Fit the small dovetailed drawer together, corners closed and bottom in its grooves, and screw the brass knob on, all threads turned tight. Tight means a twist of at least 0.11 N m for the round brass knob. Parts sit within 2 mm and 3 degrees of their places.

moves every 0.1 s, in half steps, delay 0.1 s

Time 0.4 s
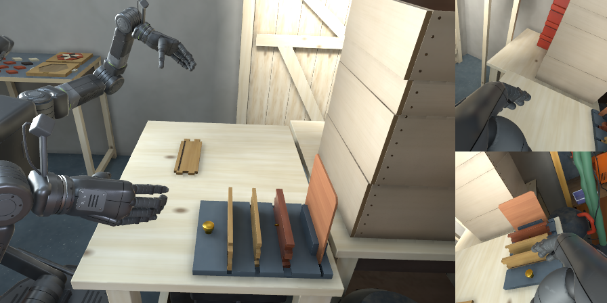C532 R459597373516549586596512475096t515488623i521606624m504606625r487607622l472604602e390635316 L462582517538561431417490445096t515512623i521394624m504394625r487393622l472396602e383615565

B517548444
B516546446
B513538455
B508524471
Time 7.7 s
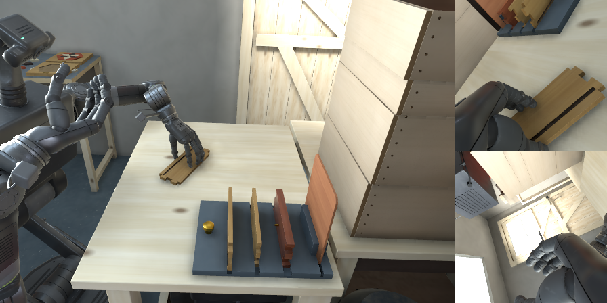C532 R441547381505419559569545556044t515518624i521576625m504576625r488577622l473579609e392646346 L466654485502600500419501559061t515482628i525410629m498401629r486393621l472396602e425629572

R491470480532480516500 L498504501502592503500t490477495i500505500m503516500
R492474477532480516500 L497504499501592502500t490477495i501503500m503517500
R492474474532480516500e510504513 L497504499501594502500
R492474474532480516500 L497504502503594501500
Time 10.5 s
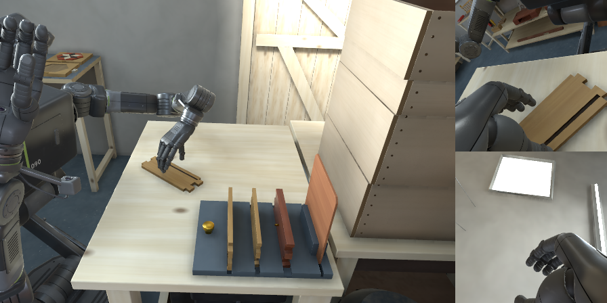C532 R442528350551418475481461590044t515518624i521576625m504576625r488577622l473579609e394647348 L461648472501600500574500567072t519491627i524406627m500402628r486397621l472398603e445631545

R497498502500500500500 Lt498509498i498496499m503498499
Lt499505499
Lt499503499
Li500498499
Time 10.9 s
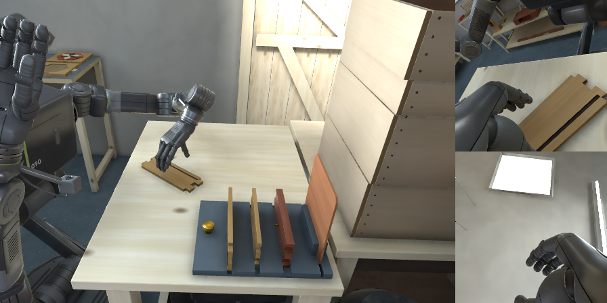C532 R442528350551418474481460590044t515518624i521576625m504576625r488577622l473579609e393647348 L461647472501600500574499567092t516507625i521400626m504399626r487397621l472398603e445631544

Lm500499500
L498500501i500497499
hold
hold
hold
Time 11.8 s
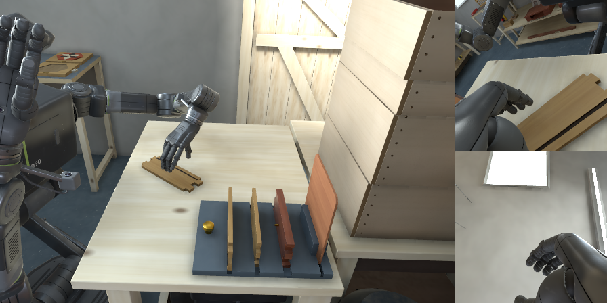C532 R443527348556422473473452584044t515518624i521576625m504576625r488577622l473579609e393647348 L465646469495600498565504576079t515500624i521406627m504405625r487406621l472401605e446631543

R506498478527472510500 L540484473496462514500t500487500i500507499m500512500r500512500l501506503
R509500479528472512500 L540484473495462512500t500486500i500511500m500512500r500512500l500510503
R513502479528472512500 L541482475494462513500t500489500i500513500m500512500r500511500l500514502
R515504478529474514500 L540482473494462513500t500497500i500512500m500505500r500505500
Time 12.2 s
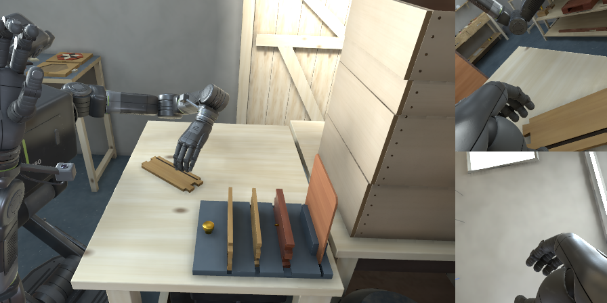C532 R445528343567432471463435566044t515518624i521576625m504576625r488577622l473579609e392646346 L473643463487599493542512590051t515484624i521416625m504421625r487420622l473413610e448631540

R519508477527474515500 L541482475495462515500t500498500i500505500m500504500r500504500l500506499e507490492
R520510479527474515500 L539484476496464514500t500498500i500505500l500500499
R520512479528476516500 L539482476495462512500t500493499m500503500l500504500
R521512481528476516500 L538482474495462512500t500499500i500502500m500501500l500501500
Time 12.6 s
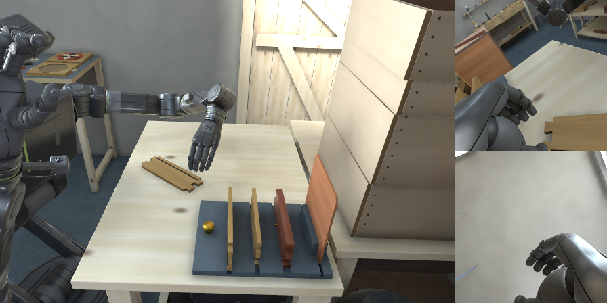C532 R450530339579445473459420545044t515518624i521576625m504576625r488577622l473579609e388645342 L482640457480597485516518597040t515481624i521425625m504426625r487426622l473421609e449629538

R524516482527476519500 L539480476494462513500t500494499i500504499m500502500l500503500
R527520482527476519500 L539482476494462513500t500502500i501500500m500499500
R527524482527478519500 L539482476495462512500i500499500
R526526485528478521500 L539482476495462512500m500499500
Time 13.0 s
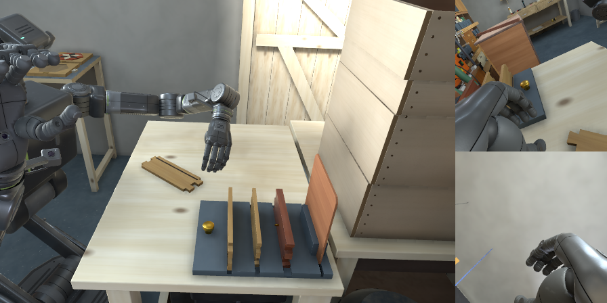C532 R456535335589460478465409522044t515518624i521576625m504576625r488577622l473579609e382642337 L490637452476594476488522597035t515477624i521428625m504427625r487426622l473424609e450628536

R527528487528480521500 L539482476495462512500
R526528490526480522500 L537482477495462515500
R529534490526480522500 L536482475495462515500
R526536490527480524500e460472474 L538482474495462512500
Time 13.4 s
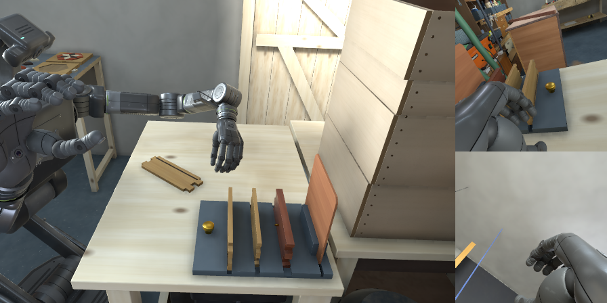C532 R462542332596477486477403500044t515518624i521576625m504576625r488577622l473579609e375639332 L498633446474591466461522589038t515479624i521426625m504426625r487426622l473424609e451627534

R526538492527480524500e461470476 L538482474495462512500
R522538494527482524500 L536482475495462512500
R524542498527482524500 L536482475495462512500
R523544501526482526500 L536482475495462512500e505480485
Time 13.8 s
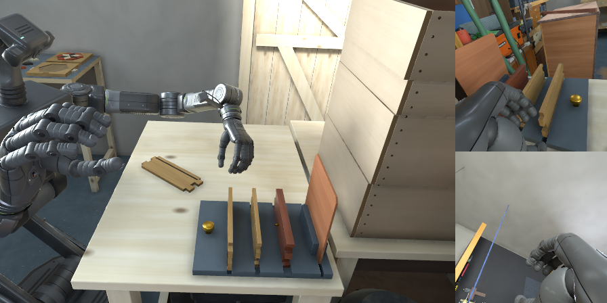C532 R468551331600495496494402479044t515518624i521576625m504576625r488577622l473579609e368633327 L506630440477587457437520575038t515479624i521426625m504426625r487426622l473424609e452625531

R522544502526482526500 L536484475494462513500
R519546501526484526500 L534484474494460513500
R516548504526484525500 L534486474495460512500
R515550505525484527500 L534486474495460512500
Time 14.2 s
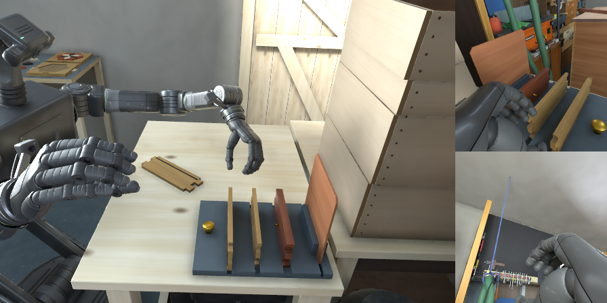C532 R472561331599512509515409462044t515518624i521576625m504576625r488577622l473579609e362628324 L513627434481584448418516555038t515479624i521426625m504426625r487426622l473424609e453621527

R511550507525484527500 L533488472494462513500
R508550509526486529500 L530490472494462513500
R507552512526486529500 L529494470494462510500
R503552514526486529500 L526498469494460510500
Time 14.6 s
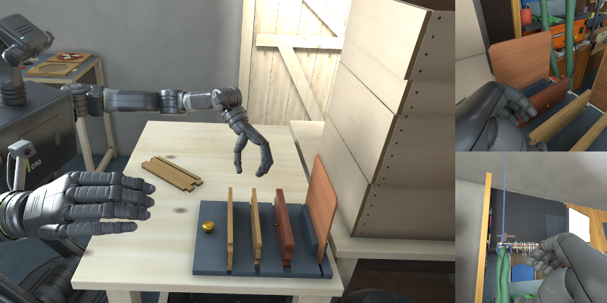C532 R475572332593528523536422449044t515518624i521576625m504576625r488577622l473579609e358623323 L520625428489580441405510531038t515479624i521426625m504426625r487426622l473424609e454618522

R502554515525484527500 L522506467494462513500
R497554515526486529500 L519514464494462513500
R494552517524486530500e486484496 L512534456496470509500
R492548518523488528500 L504546454497480506500e500510456
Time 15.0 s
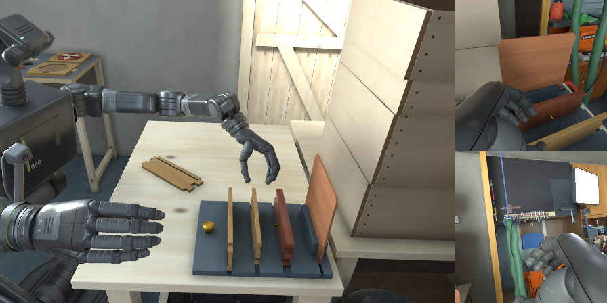C532 R475584335584540538555441441044t515518624i521576625m504576625r488577622l473579609e354620322 L525627420498577437400502506038t515479624i521426625m504426625r487426622l473424609e455616514

R494530513514492517500 L500536468
R496510509507496508500 L499512489498496501500
hold
hold
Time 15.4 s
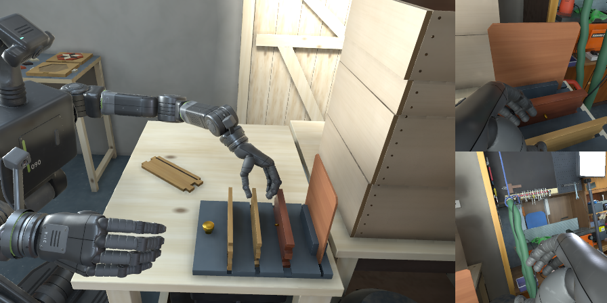C532 R474590337577545545564453439044t515518624i521576625m504576625r488577622l473579609e352619321 L526633415501577436400500499038t515479624i521426625m504426625r487426622l473424609e455618508

R499496503
hold
hold
R500496504
hold
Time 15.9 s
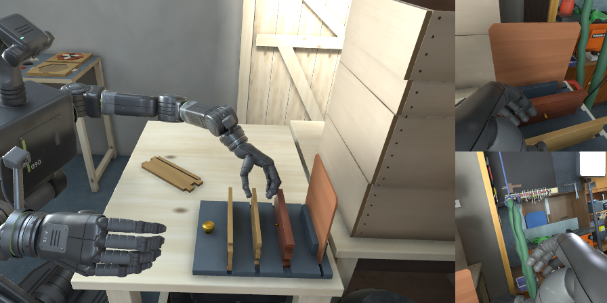C532 R474590337577545545564453439044t515518624i521576625m504576625r488577622l473579609e353618321 L526633415501577436400500499038t515479624i521426625m504426625r487426622l473424609e455618508

hold
hold
L496514489
L495532475
L494540469500502500500
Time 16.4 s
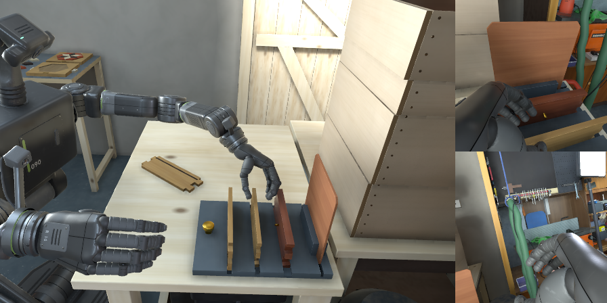C532 R474590338577545545564452439044t515518624i521576625m504576625r488577622l473579609e353618321 L526635413501577436400500499038t515479624i521426625m504426625r487426622l473424609e455618507

L498534476
L499526478
L499524482
L498514488
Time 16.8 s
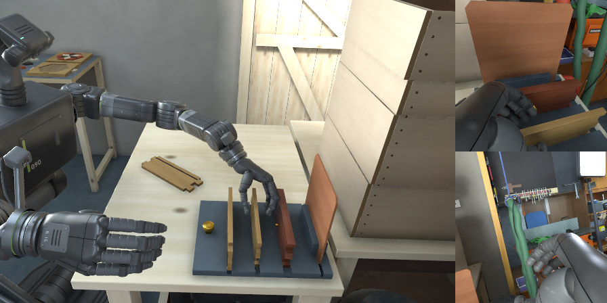C532 R474590338577545545564452439044t515518624i521576625m504576625r488577622l473579609e353619321 L525642408500577436400500500038t515479624i521426625m504427625r487426622l473424609e455621503

L498506497
hold
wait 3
L500496504
hold
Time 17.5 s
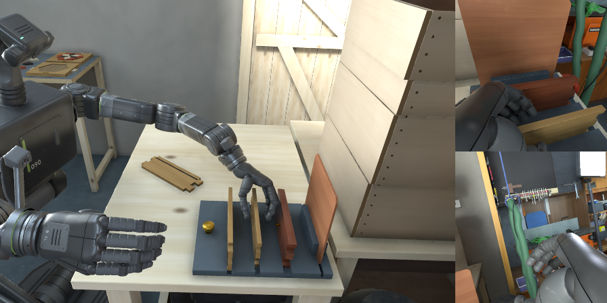C532 R474590338577545545564452439044t515518624i521576625m504576625r488577622l473579609e353618321 L525644406500577436400500500038t515479624i521426625m504427625r487426622l473424609e454622501

hold
hold
Lt500494500i500508500m500507500r500493500l500493500
Lt500484501i501508501m500510500
Lt501476496i501515496m500514494
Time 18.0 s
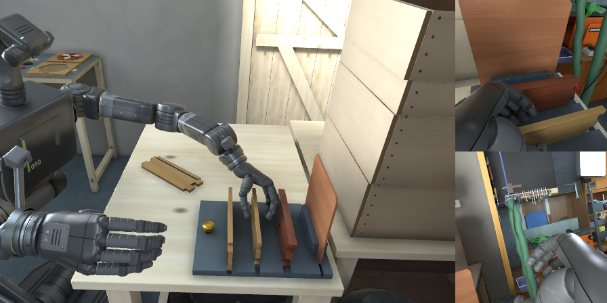C532 R474590338577545545564452439044t515518624i521576625m504576625r488577622l473579609e353619321 L526644406500577436400500500036t515478624i521428625m504428625r487425622l473422609e454622501

Lt503475494i500515496m500514494
Lt504473490i499514495m500513493
Lt505471487i499514494m501512493
Lt505471486m501512492
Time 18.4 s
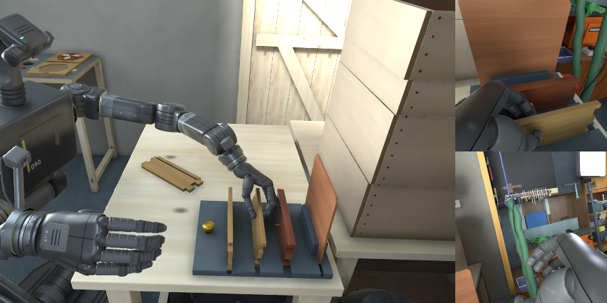C532 R474590338577545545564452439044t515518624i521576625m504576625r488577622l473579609e353619321 L525644406500577436400500500005t516461623i521441623m504442621r487419622l473417609e454622501

Lt505470485
L499496503t504470485m500512493
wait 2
L499464503
L496430505502502496500
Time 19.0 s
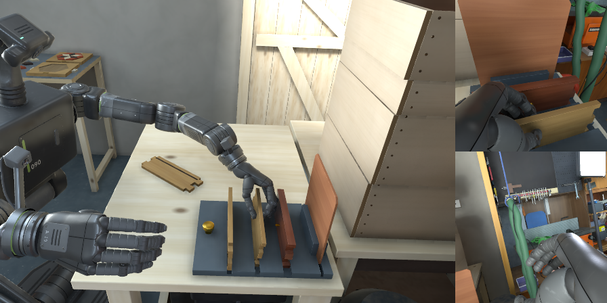C532 R474590338577545545564452439044t515518624i521576625m504576625r488577622l473579609e353619321 L525644406500577436400500500004t516461623i522441623m503443620r487419622l473417609e454622501

L484398509508506486500e502446508
L468394516513512479500e504442523
L455396526516514472500
L446410531519516469500
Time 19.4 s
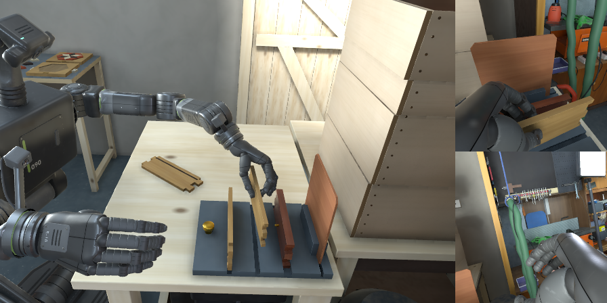C532 R474590338577545545564452439044t515518624i521576625m504576625r488577622l473579609e353619321 L522625408505580440401510506004t516461624i522441623m503444619r487419622l473417609e455614503

L444428532521518468500
L443440530522518469500
L445454529523518471500
L449462527523518471500
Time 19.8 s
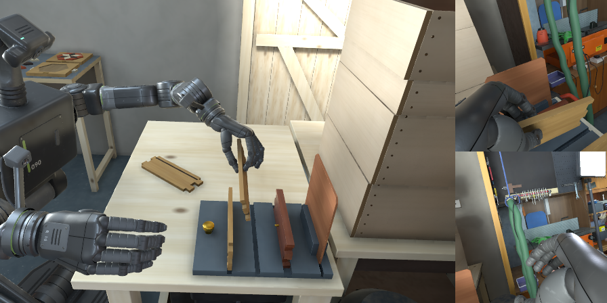C532 R474590338577545545564452439044t515518624i521576625m504576625r488577622l473579609e353619321 L512611415517586451406530520004t516461624i522441623m503444619r487419622l473417609e455606512

L452470525524518470500e493474536
L454476524524518470500
L456482523524518470500
L457488522524518473500
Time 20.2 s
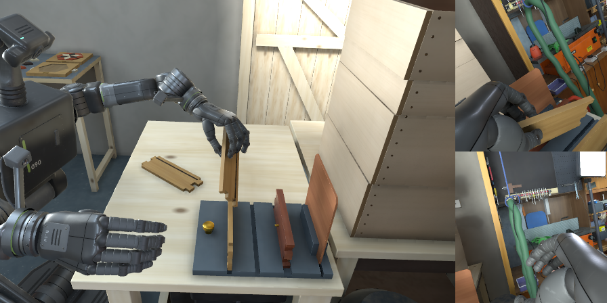C532 R474590338577545545564452439044t515518624i521576625m504576625r488577622l473579609e353619321 L503606419530588463418543537004t516461624i522441623m503444619r487419622l473417609e454601520

L461490520524518473500
L463494519526518474500
L462496517526518474500
L464498518526518474500
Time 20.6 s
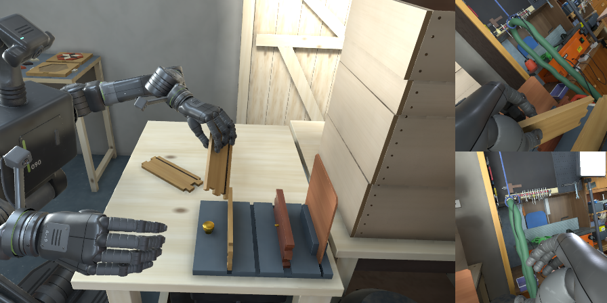C532 R474590338577545545564452439044t515518624i521576625m504576625r488577622l473579609e353619321 L496605423543587474432550554004t516461624i522441623m503444619r487419622l473417609e452599525

L466500517526518474500e491482521
L469502518526518474500
L470504517526518474500
L471508514526520476500
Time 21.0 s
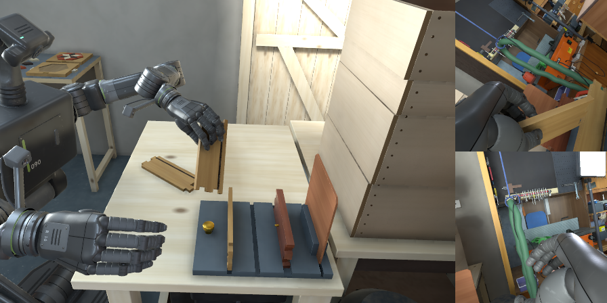C532 R474590338577545545564452439044t515518624i521576625m504576625r488577622l473579609e353618321 L490605427556581484450549571004t516461624i522441623m503444619r487419622l473417609e451596529

L473508513526520476500
L473508513527520475500
L474508515527520475500
L472506516527520475500
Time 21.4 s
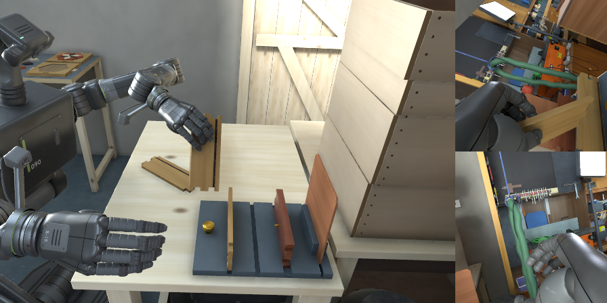C532 R474590338577545545564452439044t515518624i521576625m504576625r488577622l473579609e353619321 L485607429568573489468542585004t516461624i522441623m503444619r487419622l473417609e449595533

L474508515526520476500
L474508515527520475500e490484515
L474508515527520478500
L474504515527522478500
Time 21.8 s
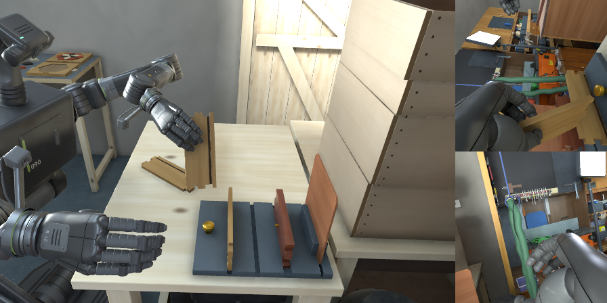C532 R474590338577545545564452439044t515518624i521576625m504576625r488577622l473579609e353619321 L480609432578562492487528595004t516461624i522441623m503444619r487419622l473417609e448593536

L472504516527522478500
L471500519527522478500
L468498521527522478500
L466492522525522479500
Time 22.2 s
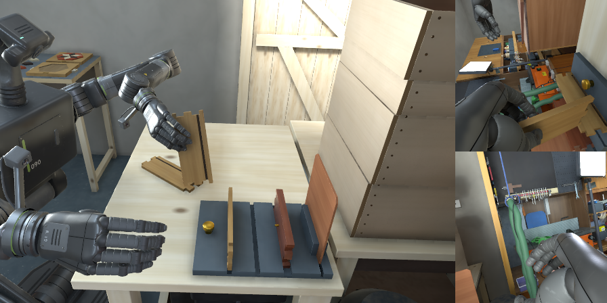C532 R474590338577545545564452439044t515518624i521576625m504576625r488577622l473579609e353619321 L475609434585551490505511599004t516461624i522441623m503444619r487419622l473417609e445590540

L474494515518514487500
L489494509
hold
L501498502
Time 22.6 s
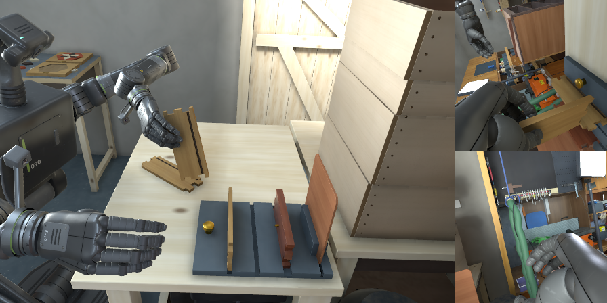C532 R474590338577545545564452439044t515518624i521576625m504576625r488577622l473579609e353619321 L472608437588546488513500599004t516461624i522441623m503444619r487419622l473417609e443587543

hold
hold
hold
B499497505
B499493513
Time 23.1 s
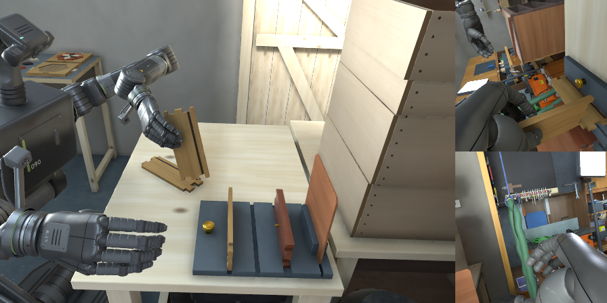C532 R474590338577545545564452439044t515518624i521576625m504576625r488577622l473579609e353619321 L472608436588546488513500599004t516461624i522441623m503444619r487419622l473417609e443587543

L498496501499500498500 B498487523
B497482532
B496477541
B496473548
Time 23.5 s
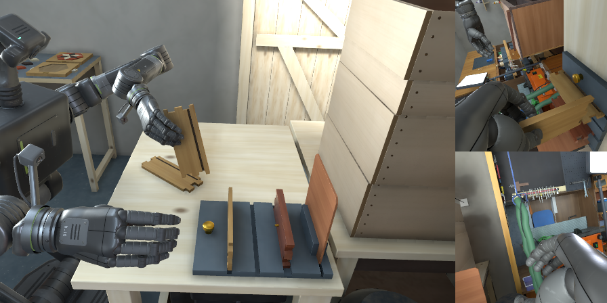C532 R480590342574545550567452443044t515518624i521576625m504576625r488577622l473579609e360619318 L471608441589545494507500600004t516461624i522441623m503444619r487419622l473417609e435588545

B495469556
B495466562
B495462568
B495459573
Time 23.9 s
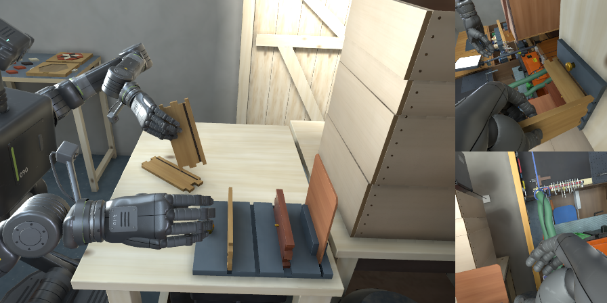C532 R492590353565545562576452455044t515518624i521576625m504576625r488577622l473579609e378619310 L467608449589545509490500600004t516461624i522441623m503444619r487419622l473417609e415588546

B494457576
L497498499 B494456579
B494456580
B494455581
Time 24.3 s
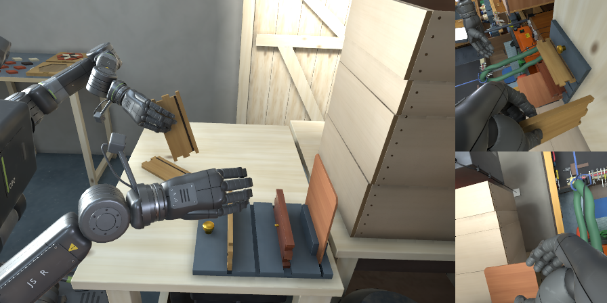C532 R506590372549545575584452474044t515518624i521576625m504576625r488577622l473579609e404619304 L460608460584545529468500595004t516461624i522441623m503444619r487419622l473417609e387588543

B495455580
B495456578
B495458575
B494460572
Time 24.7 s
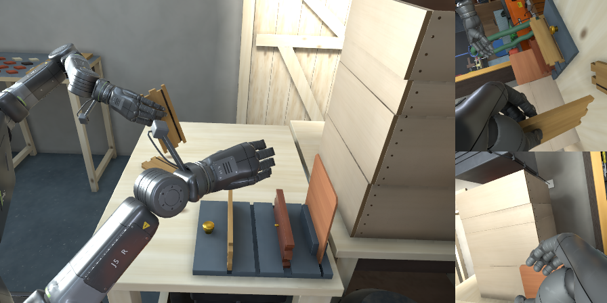C532 R515590395529545584588452495044t515518624i521576625m504576625r488577622l473579609e433619305 L450608469575545548446500584004t516461624i522441623m503444619r487419622l473417609e359588532

B495464565
B495467559
B496471552
B496476544
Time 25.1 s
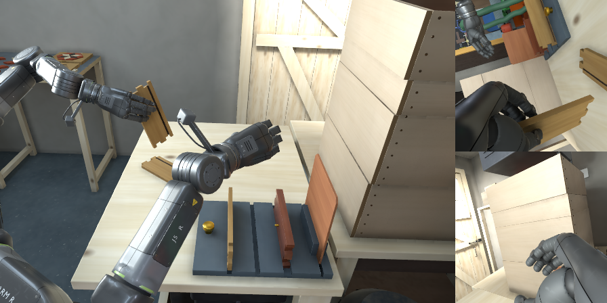C532 R518590416512545589587452513044t515518624i521576625m504576625r488577622l473579609e457619311 L439608475564545562430500571004t516461624i522441623m503444619r487419622l473417609e337588518

B497480536
B497485528
B498490518
B499495508
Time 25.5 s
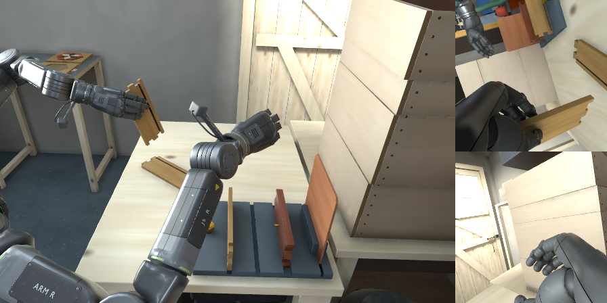C532 R519590428501545589585452523044t515518624i521576625m504576625r488577622l473579609e469619316 L433608477556545569422500563004t516461624i522441623m503444619r487419622l473417609e327588509

hold
hold
hold
hold
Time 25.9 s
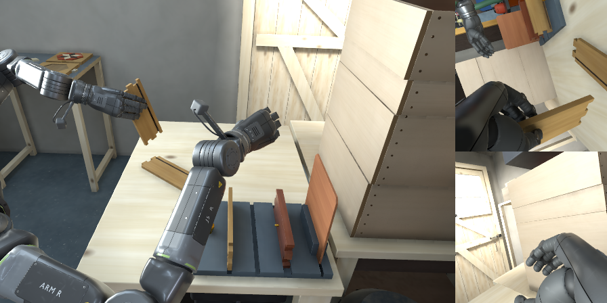C532 R519590429500545589585452524044t515518624i521576625m504576625r488577622l473579609e471619317 L432608478555545570421500562004t516461624i522441623m503444619r487419622l473417609e326588507

L489538497506500510500
L480576497511500519500
L477592497512500521500
L483580498510500517500
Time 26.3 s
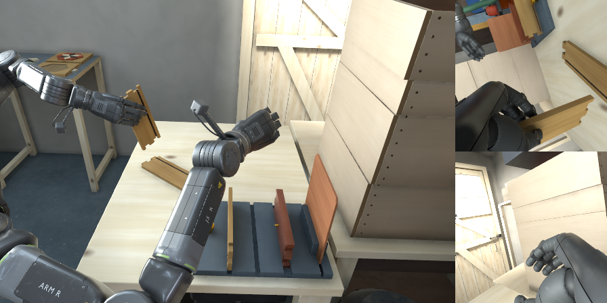C532 R519590429500545589585452524044t515518624i521576625m504576625r488577622l473579609e471619317 L431615477552546572422493562004t516461624i522441623m503444619r487419622l473417609e327589508

L489548497
R496496500 L495518499
hold
hold
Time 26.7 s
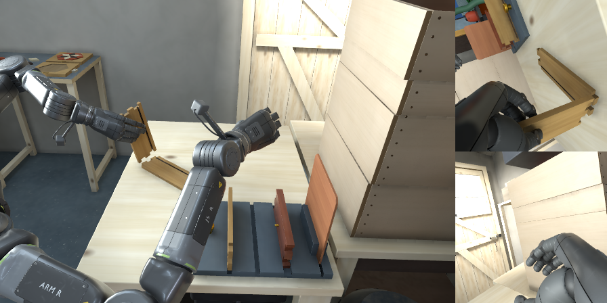C532 R519590429500545589585452524044t515518624i521576625m504576625r488577622l473579609e471619317 L429627477549547574423484561004t516461624i522441623m503444619r487419622l473417609e329593508

hold
L497504502499500503500e502494499
L496510500e502496499
L497512499
L497512499
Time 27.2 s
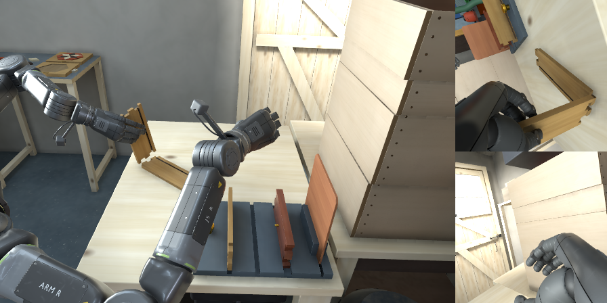C532 R519590429500545589585452524044t515518624i521576625m504576625r488577622l473579609e471619317 L429628477548548574423483561004t516461624i522441623m503444619r487419622l473417609e329592508

L498506501
L501502502
L504498502
L505498501
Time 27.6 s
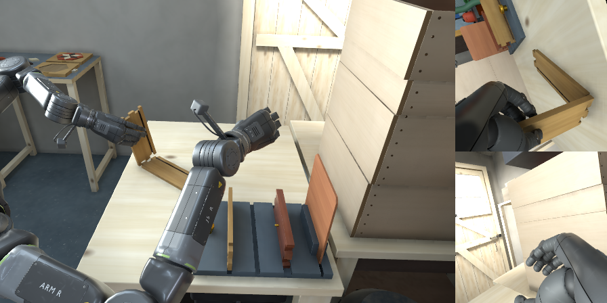C532 R519590429500545589585452524044t515518624i521576625m504576625r488577622l473579609e471619317 L429630477548548573423483561004t516461624i522441623m503444619r487419622l473417609e330593508

L505496501
L504496502
L504496507495500503500
L507498512491500508500
